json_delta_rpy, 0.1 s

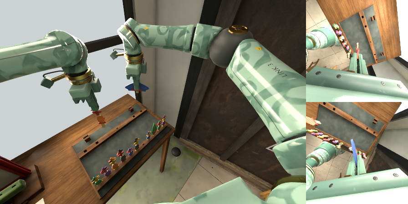R 538 -89 370, 1 1 -100, 93 -38 0, 5. L 466 89 367, 0 0 -100, 99 -15 0, 4. Base. Camera 105 -25 689, 69 -22 -69, -31 -95 0

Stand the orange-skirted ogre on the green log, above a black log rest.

{"right": {"grip": 0.00}, "left": {"position": {"x": 3.4, "y": 19.5, "z": 4.1}, "rotation": {"roll": 0.0, "pitch": 0.0, "yaw": -4.1}, "grip": 0.00}}
